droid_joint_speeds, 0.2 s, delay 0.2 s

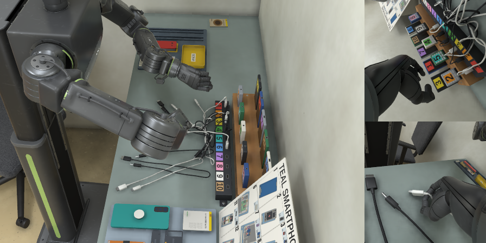R joints 80 22 -128 102 119 -33 -65, 297 -15 8, -15 -8 -98, -51 86 0, 0, tips 13 37 91, 17 43 93, 5 38 53, -8 36 47, -18 35 43. L joints 17 45 -57 133 -29 -66 -6, 468 146 164, 80 49 -34, -52 85 0, 13, tips 14 -22 90, 14 -57 91, 5 -36 62, -8 -34 56, -18 -33 50. Torso joints 792. Base. Camera 492 -991 1109, -7 70 -71, 99 11 0

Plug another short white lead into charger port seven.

[0.00, 0.00, 0.00, 0.00, 0.00, 0.00, 0.00, 1.00, 0.000, 0.000, 0.000, 0.000, 0.000, 0.000, 0.000, 0.000, 0.000, 0.000, 0.000, 0.000, 0.000, 0.000, 0.000, 0.00, 0.00, 0.00, 0.00, 0.00, 0.00, 0.00, 0.84, 0.000, 0.000, 0.000, 0.000, 0.000, 0.000, 0.000, 0.000, 0.000, 0.000, 0.000, 0.000, 0.000, 0.000, 0.000, 0.000, 0.000, 0.000, 0.00]
